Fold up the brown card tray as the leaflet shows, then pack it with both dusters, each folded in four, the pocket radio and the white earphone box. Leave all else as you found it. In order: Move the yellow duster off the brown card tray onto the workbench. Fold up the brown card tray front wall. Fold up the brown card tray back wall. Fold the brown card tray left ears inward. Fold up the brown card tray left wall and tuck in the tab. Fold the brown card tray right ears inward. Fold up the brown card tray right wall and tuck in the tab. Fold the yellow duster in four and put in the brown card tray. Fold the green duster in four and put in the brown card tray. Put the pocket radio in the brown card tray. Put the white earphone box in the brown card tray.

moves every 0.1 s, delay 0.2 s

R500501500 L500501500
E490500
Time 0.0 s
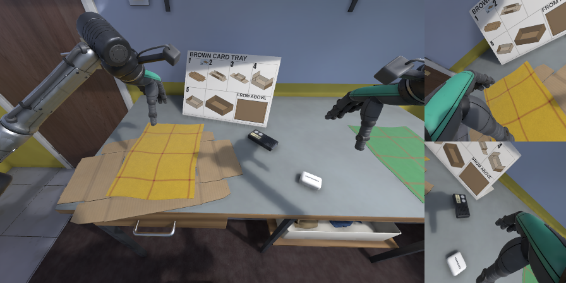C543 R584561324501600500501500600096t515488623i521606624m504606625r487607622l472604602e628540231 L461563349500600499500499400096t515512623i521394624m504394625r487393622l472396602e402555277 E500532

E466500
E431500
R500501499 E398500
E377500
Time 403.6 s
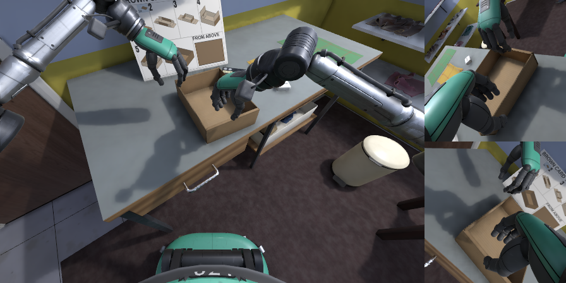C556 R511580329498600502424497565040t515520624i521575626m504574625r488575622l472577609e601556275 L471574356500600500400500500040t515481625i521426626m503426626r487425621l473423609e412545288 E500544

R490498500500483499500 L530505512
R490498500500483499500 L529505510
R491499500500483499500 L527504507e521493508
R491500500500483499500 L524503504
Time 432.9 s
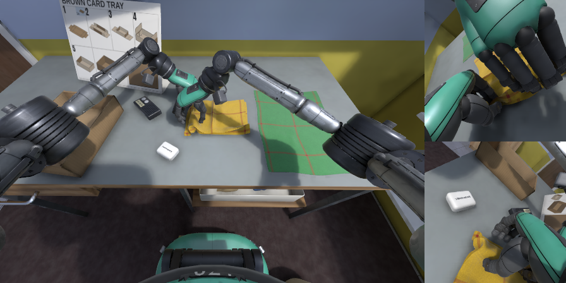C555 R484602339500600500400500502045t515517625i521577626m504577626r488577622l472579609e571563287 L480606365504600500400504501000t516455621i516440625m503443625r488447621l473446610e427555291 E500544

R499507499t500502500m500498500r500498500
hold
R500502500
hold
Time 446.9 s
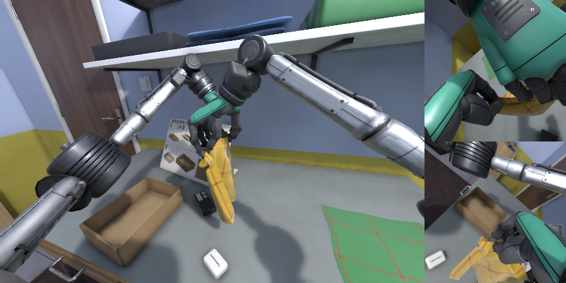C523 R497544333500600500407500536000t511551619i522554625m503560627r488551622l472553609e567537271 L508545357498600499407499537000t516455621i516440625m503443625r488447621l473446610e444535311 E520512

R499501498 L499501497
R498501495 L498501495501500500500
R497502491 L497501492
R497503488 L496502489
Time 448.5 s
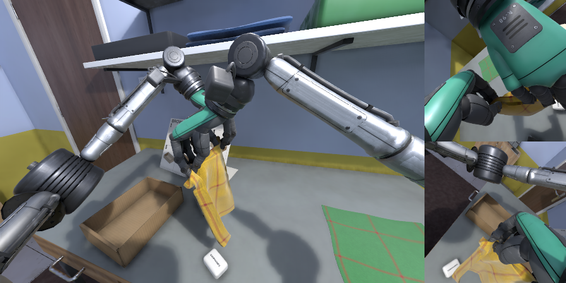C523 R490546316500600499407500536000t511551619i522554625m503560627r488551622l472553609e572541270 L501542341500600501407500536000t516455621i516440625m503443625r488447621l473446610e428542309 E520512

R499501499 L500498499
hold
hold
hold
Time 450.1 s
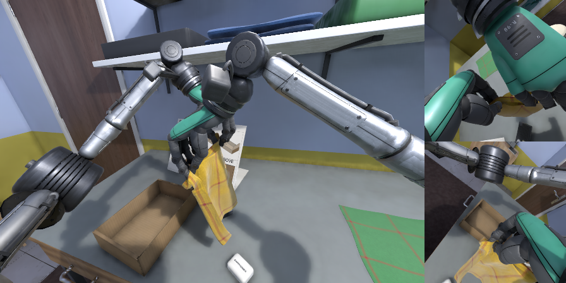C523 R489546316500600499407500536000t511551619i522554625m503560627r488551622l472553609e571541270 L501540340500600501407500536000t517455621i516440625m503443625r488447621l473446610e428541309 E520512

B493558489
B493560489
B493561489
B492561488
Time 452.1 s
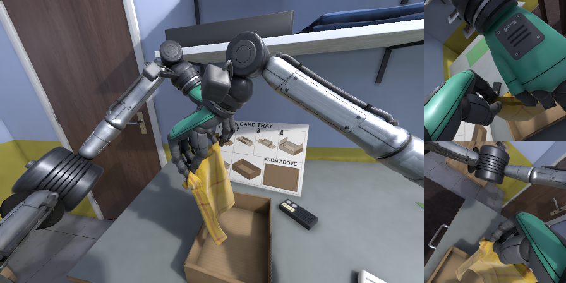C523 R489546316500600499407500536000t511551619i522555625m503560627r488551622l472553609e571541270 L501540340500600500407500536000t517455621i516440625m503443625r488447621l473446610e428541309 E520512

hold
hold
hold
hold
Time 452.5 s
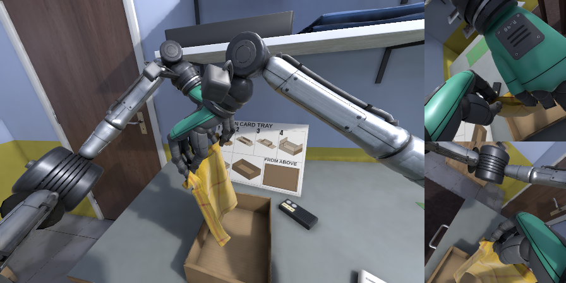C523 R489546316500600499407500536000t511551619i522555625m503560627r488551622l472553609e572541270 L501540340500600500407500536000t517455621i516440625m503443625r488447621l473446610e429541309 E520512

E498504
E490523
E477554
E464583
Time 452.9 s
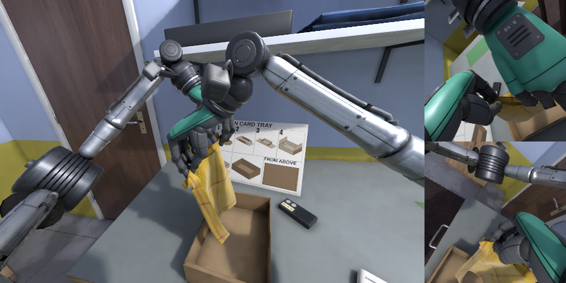C524 R488545316500600499406500535000t511551619i522555625m503560627r488551622l472553609e571540270 L500540340500600500406500535000t517455621i516440625m503443625r488447621l473446610e428541309 E520513

E458597
E462589
E474561
hold
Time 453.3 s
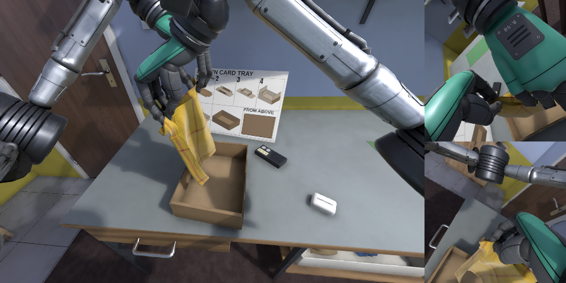C545 R475537316500600499402500520000t511551619i522555625m503560627r488551622l472553609e564532283 L483531341500600500402500520000t517455621i516440625m503443625r488447621l473446610e416532299 E511533

hold
hold
hold
hold
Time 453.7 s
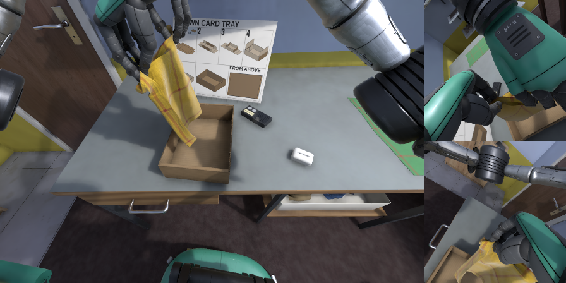C551 R471534316500600499401500515000t511551619i522555625m503560627r488551622l472553609e561529288 L477529342500600500401500516000t517455621i516440625m503443625r488447621l473446610e413530297 E508540

hold
hold
hold
hold
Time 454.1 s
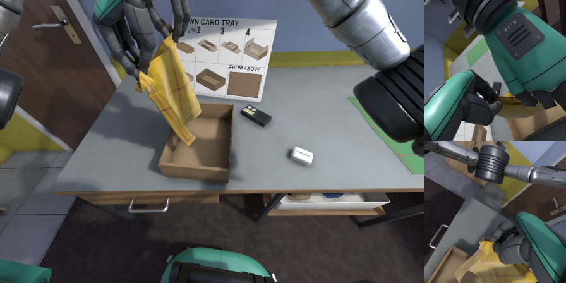C551 R471534316500600499401500515000t511551619i522555625m503560627r488551622l472553609e561529288 L477529342500600500401500516000t517455621i516440625m503443625r488447621l473446610e413530297 E508540

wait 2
R500503500 L500502500
R499505500 L499505500
R498509501 L498509501
R496513501500499500500 L496512502500499500500
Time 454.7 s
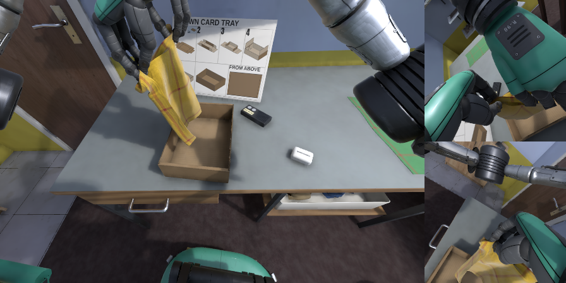C551 R471535316500600499401500515000t511551619i522555625m503560627r488551622l472553609e561530288 L477529342500600500401500516000t517455621i516440625m503443625r488447621l473446610e413530297 E508540

R496516502 L495514503
R495518502500499500500 L495516503500499500500
R495518502 L495516503500499500500
R494517502500499500500 L494515503
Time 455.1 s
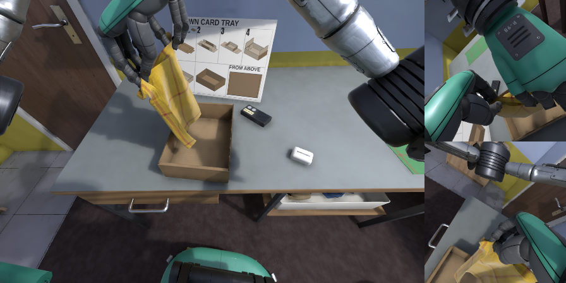C551 R470540317500600499401500514000t511551619i522555625m503560627r488551622l472553609e561533288 L476534343500600500401500515000t517455621i516440625m503443625r488447621l473446610e411533295 E508540

R492516502 L492514502
R491516501 L491513502
R490515500 L490512502
R490514500 L490511502
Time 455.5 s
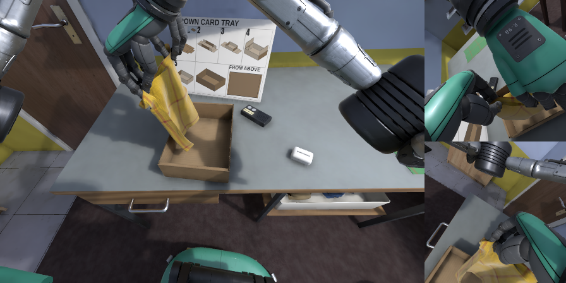C551 R467547318501600499401501513000t511551619i521555625m503560627r488551622l472553609e559536288 L473540344500600500401500514000t517455621i516440625m503443625r488447621l473446610e408536294 E508540

R490514500 L490511501
R492514500 L491510501
R494513500 L494509501
R496512500 L497509501
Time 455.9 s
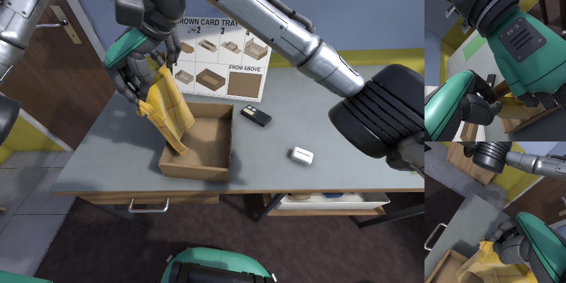C551 R463552318501600499401501513000t511551619i521555625m503560627r488551622l472553609e557538288 L469545344500600500401500514000t517455621i516440625m503443625r488447621l473446610e405539292 E508540

R499511499 L500509500
R502510498 L502508500
R506508498 L505507499
R509507498 L508505499
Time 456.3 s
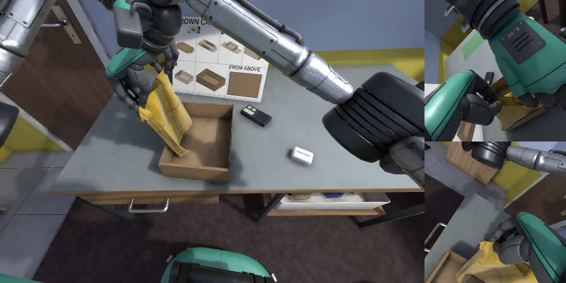C551 R462556318501600500401501513000t511551619i521555625m503560627r488551622l472553609e557541287 L467548345500600500401500514000t517455621i516440625m503443624r488447621l473446610e404540291 E508540

R512506498 L511505499
R514506497 L513504499
R515506497 L513504498
R515505498e516502498 L513504498
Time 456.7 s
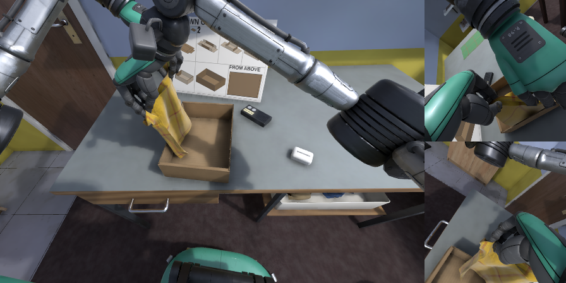C551 R466559318500600500401501513000t511551619i521555625m503560627r488551622l472553609e561543287 L471551344500600500401500514000t517455621i516440625m503443624r488447621l473446610e405541292 E508540

R515505498 L513505498e503499502
R515506498 L514506498
R515507498 L514506498
R515508497 L514508498
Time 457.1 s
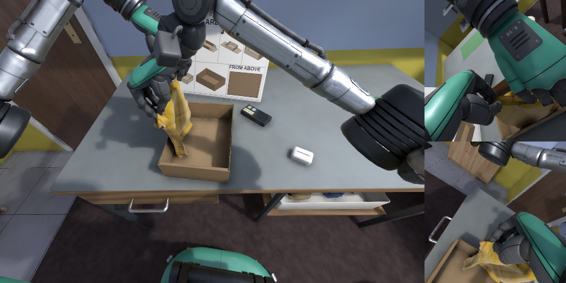C551 R472560317500600500401500513000t511551619i521555625m503560627r488551622l472553609e567544286 L476552343500600500401499514000t517455621i516440625m503443624r488447621l473446610e407541293 E508540

R515509498 L514509498
R515510498 L514510498
R515511498 L514510498
R515510498 L514510499
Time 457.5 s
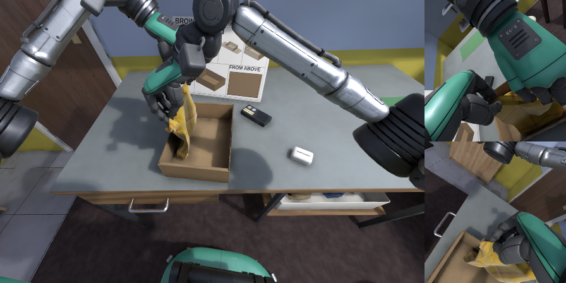C551 R478564316500600500401500513000t511551619i521555625m503560627r488551622l472553609e573547284 L482555343500600500401500514000t517455621i516440625m503443624r488447621l473446610e409543294 E508540

R515510498 L515510498
R515510497 L514510498
R515511498 L514510498
R514511498 L514511498
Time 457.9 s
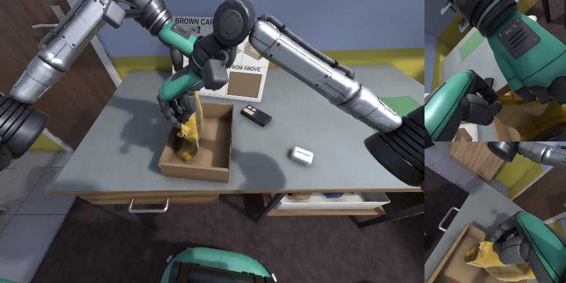C551 R484567315500600500401500513000t511551619i521555625m503560627r488551622l472553609e579550281 L488559342499600500401499514000t517455621i516440625m503443624r488447621l473446610e412545295 E508540

R513512498 L513512498
R513513498 L513512498
R513513498 L513512498
R512513498 L512513498
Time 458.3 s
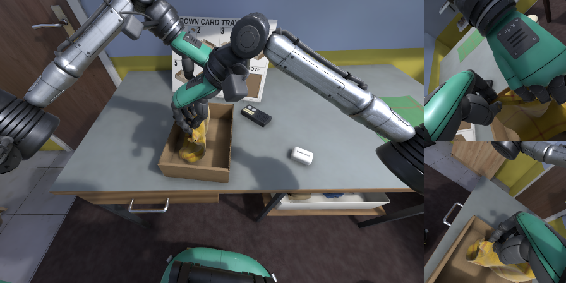C551 R490572314500600499401500513000t511551619i521555625m503560627r488551622l472553609e584553278 L493564341499600500401499514000t517455621i516440625m503443624r488447621l473446610e414547295 E508540

R512514498 L511514499
R511514498 L512514499
R511514498 L512514498e504502501
R511513498 L512513498
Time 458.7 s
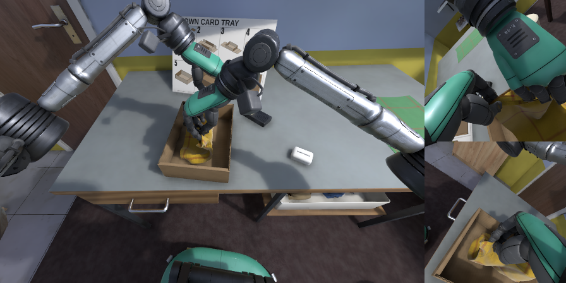C551 R495577314500600499401501513000t511551619i521555625m503560627r488551622l472553609e589556275 L498569341499600500401499514000t517455621i516440625m503443624r488447621l473446610e417550296 E508540

R511513499 L510512499
R509511498 L509511499
R507508499 L506508499
R504505499 L504505499
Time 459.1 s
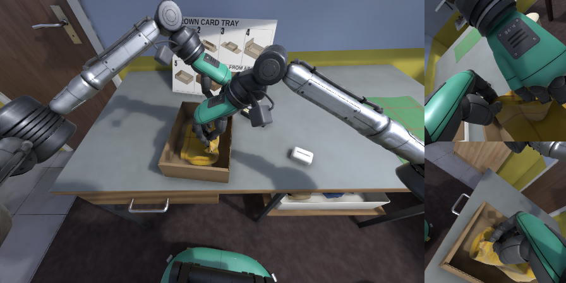C551 R500582313501600499401501513000t511551619i521555625m503560627r488551622l472553609e592559272 L503574340499600500401499514000t517455621i516440625m503443624r488447621l473446610e418551297 E508540

L502503499
hold
L500501500
hold
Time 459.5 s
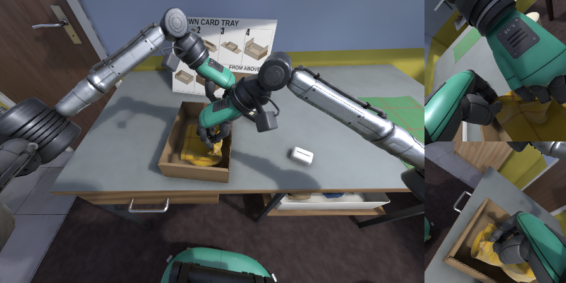C551 R501584313501600499401501513000t511551619i521555625m503560627r488551622l472553609e593559271 L504576340499600500401499514000t517455621i516440625m503443624r488447621l473446610e419552296 E508540

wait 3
R500503500 L500502500
R501504500 L501504500
R502507499 L502507500
R503509499 L503509499
R503511499e505501496 L503512499
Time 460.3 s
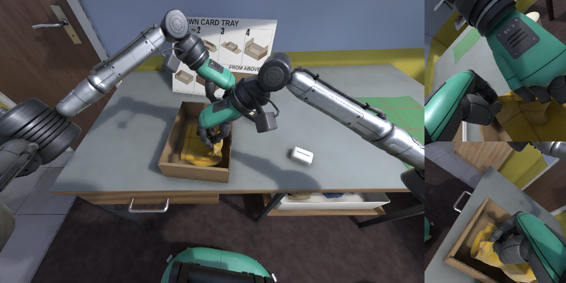C551 R501584313501600499401501513000t511551619i521555625m503560627r488551622l472553609e593560270 L505577340500600500401499514000t517455621i516440625m503443624r488447621l473446610e419552296 E508540

R502512499e505501496 L502513499
R501511500 L501513500
R499510500 L499512500
R497509500 L496511501
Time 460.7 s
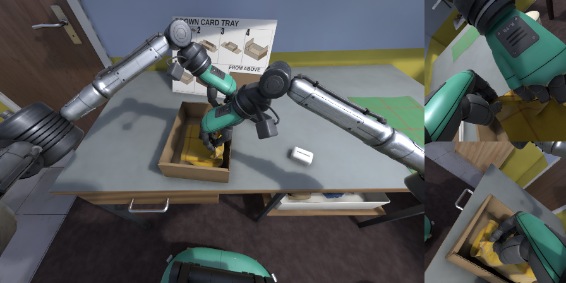C551 R502589313501600499401501513000t511551619i521555625m503560627r488551622l472553609e594561269 L506581340499600500401499514000t517455621i516440625m503443624r488447621l473446610e419554296 E508540

R496508500 L494511501
R494506501 L492510501500499501500
R492505501 L490508501500499503500
R490504501501501501500 L488507501501500504500
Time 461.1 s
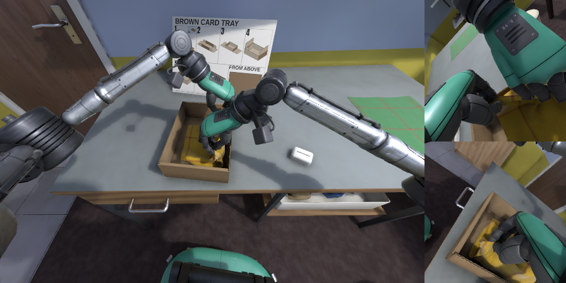C551 R501592313501600499401501513000t511551619i521555625m503560627r488551622l472553609e593562269 L504586340499600500401499514000t517455621i516440625m503443624r488447621l473446610e418556295 E508540

R490504501 L488507502501500505500
R490504500500500500500 L487507502501500505500
R490504500 L487506502501500505500
R490504501 L487506502501500505500
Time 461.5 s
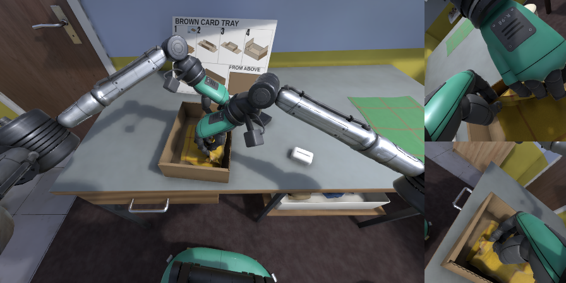C551 R497593313500600500401500513000t511551619i521555625m503560627r488551622l472553609e591563271 L499588341493600501401493513000t517455621i516440625m503443624r488447621l473446610e416555294 E508540

R489504501500500501500 L487507502500500505500
R490505501501500502500 L488507502500500505500
R491505501501500503500 L489508502501500506500
R492505501501500504500 L489508502501500506500
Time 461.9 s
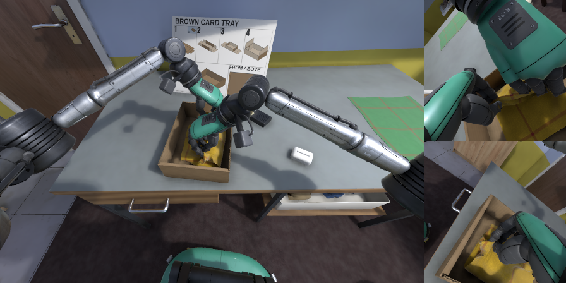C551 R493595314500600499401500513000t511551619i521555625m503560627r488551622l472553609e587564272 L493591342487599502402486513000t517455621i516440625m503443624r488447621l473446610e415555294 E508540

R492505501500500505500 L489509502501500506500
R492506501500501505500 L490509502501500506500
R492506501501501504500 L490509502501500507500
R493506500501500504500 L491509501501500506500
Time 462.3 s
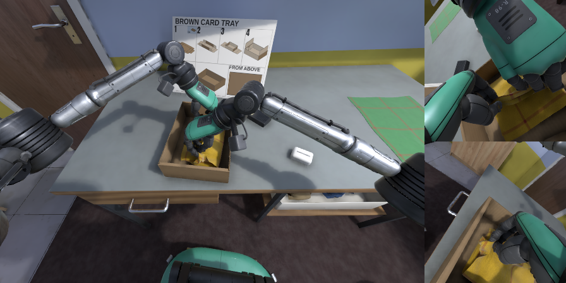C551 R489597314494600500401494513000t511551619i521555625m503560627r488551622l472553609e586566271 L488594343478598503403478513000t517455621i516440625m503443624r488447621l473446610e414554294 E508540

R493506500501500504500 L491509501501500505500
R494506500 L492510501e497497500
R495507500500500501500 L493510501500500502500
R496507500 L495510501
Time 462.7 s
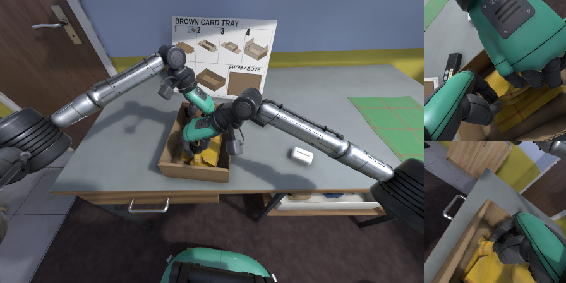C551 R486599315489599501402489513000t511551619i521555625m503560627r488552622l472553609e585569270 L484597343471595505405470513000t517455621i516440625m503443624r488447621l473446610e413554293 E508540

R496506500 L495510501
R497506500 L495509501
R497506500 L496508501
R498505500 L497506500
